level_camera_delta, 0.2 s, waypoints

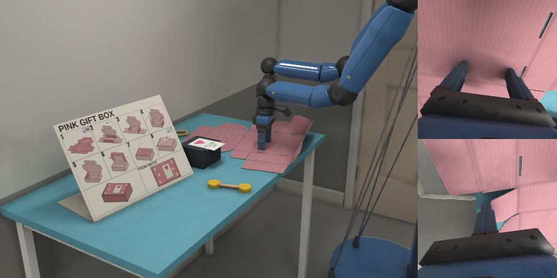R 240 644 1996, -4 100 6, -35 4 -93, 0. L 208 683 1752, 0 100 0, -35 0 -94, 80. Base. Camera 697, -1 35 94, 100 2 0

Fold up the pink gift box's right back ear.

R486486468499500500501 L501514499500501499501 B500500500
